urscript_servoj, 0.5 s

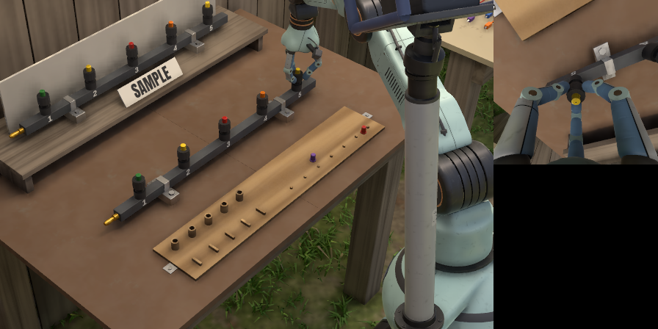R joints 26 48 59 5 65 -63, 566 -280 893, 0 0 -100, 81 59 1, 24, tips 0 -20 147, 18 10 146, -17 11 147. Torso joints 236. Base. Camera -495 1148 2109, 49 -57 -65, -75 -66 2
servoj([0.4508, 0.8317, 1.0227, 0.0859, 1.1369, -1.1080])
rq_move(211)
set_thumb([0.000, -0.020, 0.147])
set_index([0.018, 0.010, 0.146])
set_middle([-0.017, 0.011, 0.147])
set_torso([0.236])
set_base([0.000, 0.000, 0.0000])

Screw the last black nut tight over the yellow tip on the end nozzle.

servoj([0.4524, 0.8308, 1.0258, 0.0907, 1.1336, -0.1075])
rq_move(240)
set_thumb([0.000, 0.001, 0.135])
set_index([-0.007, -0.003, 0.130])
set_middle([0.006, -0.006, 0.130])
set_base([0.000, 0.000, 0.0001])
